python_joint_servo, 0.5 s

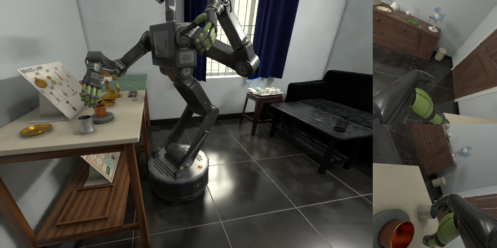R joints 55 3 -54 78 45 -65 -37, 553 109 899, 42 -4 -91, 10 100 0, 74, tips 15 2 124, 21 91 126, 4 92 126, -13 92 122, -28 93 107. L joints -40 55 103 141 83 -105 112, 253 463 1162, 75 -32 -57, -17 -94 30, 96, tips 15 12 123, 21 -106 124, 4 -106 125, -13 -107 122, -28 -104 102. Torso joints 415. Base. Camera 678 989 1142, -55 -72 -42, -79 62 -1
right.servo_j([0.955, 0.044, -0.950, 1.365, 0.785, -1.139, -0.638])
right.gripper.move(0.074)
right.move_thumb(0.015, 0.002, 0.124)
right.move_index(0.021, 0.091, 0.126)
right.move_middle(0.004, 0.092, 0.126)
right.move_ring(-0.013, 0.092, 0.122)
right.move_little(-0.028, 0.093, 0.107)
left.servo_j([-0.696, 0.968, 1.796, 2.469, 1.450, -1.838, 1.951])
left.gripper.move(0.096)
left.move_thumb(0.015, 0.012, 0.123)
left.move_index(0.021, -0.106, 0.124)
left.move_middle(0.004, -0.106, 0.125)
left.move_ring(-0.013, -0.107, 0.122)
left.move_little(-0.028, -0.104, 0.102)
torso.move(0.415)
base.move(0.000, 0.000, 0.000)

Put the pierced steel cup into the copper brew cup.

right.servo_j([1.104, -0.082, -1.089, 1.031, 0.955, -0.931, -0.792])
right.gripper.move(0.075)
right.move_thumb(0.015, 0.001, 0.124)
right.move_index(0.021, 0.092, 0.126)
right.move_middle(0.004, 0.093, 0.125)
left.servo_j([-0.696, 0.968, 1.796, 2.472, 1.451, -1.838, 1.954])
